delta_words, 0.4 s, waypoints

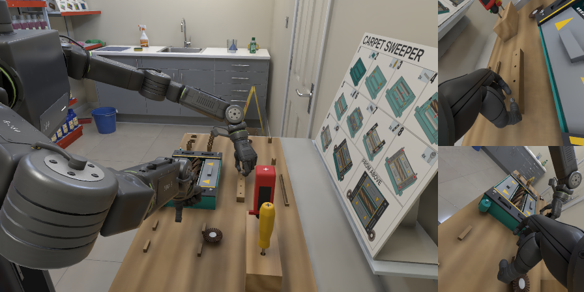R -88 483 589, 0 100 0, 16 0 99, 36, tips 12 6 94, 13 73 95, 5 37 62, -9 34 55, -18 33 50. L 86 522 843, 0 100 0, -42 0 91, 10, tips 15 -23 90, 15 -55 91, 5 -36 62, -8 -34 55, -18 -33 50. Base. Camera 548, 1 44 90, 100 -1 0

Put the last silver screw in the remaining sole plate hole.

R right 0 tipaway 0 open 1t500500500i499500500m500500499l500500500 L right 0 tipaway 0 close 4t500495500i501505501m500500500l500500498 B500500500
